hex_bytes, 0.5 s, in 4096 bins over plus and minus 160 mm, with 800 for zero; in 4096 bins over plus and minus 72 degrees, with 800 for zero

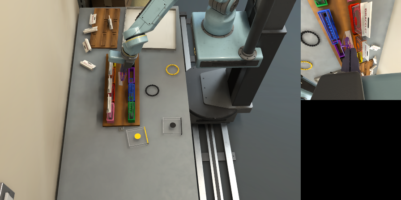R -112 1135 864, -30 95 -7, -95 -30 -7, 1. Base. Camera 1281, 0 85 53, 100 0 0

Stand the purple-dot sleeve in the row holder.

800800800800800800FEE80072A800
